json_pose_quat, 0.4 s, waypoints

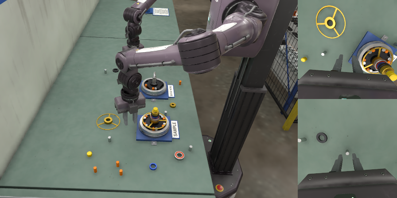R 479 -184 50, 0 0 -100, -85 -53 0, 29. L 448 290 73, 0 0 -100, -90 -43 0, 27. Base. Camera 377 1003 762, 0 -78 -62, -100 -4 5
{"right": {"position": [0.479, -0.184, 0.050], "rotation": [0.001, 0.874, -0.486, 0.001], "gripper": 0.029}, "left": {"position": [0.448, 0.290, 0.073], "rotation": [0.001, 0.846, -0.533, -0.002], "gripper": 0.027}, "base": [0.000, 0.000, 0.000]}

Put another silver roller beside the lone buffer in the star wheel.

{"left": {"position": [0.474, 0.445, 0.053], "rotation": [-0.002, 0.830, -0.558, -0.001]}}
